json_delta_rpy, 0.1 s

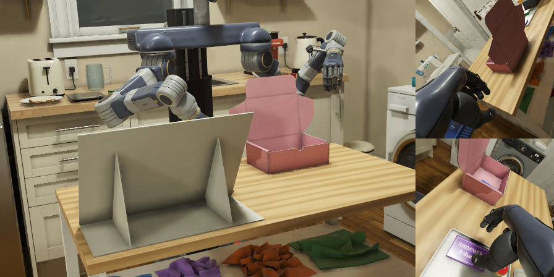R 479 -229 104, -21 2 -98, 7 100 0, 50, tips 15 14 124, 24 80 125, 6 80 125, -10 40 66, -21 39 59. L 258 419 204, 19 -18 -97, -68 68 -26, 26, tips 15 -27 124, 21 -68 125, 4 -67 125, -12 -67 121, -28 -70 109. Base. Camera 1806 -878 494, -87 43 -23, 45 89 -5

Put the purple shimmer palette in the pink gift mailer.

{"right": {"position": {"x": 0.2, "y": -2.3, "z": -0.2}}, "left": {"grip": 0.26}}
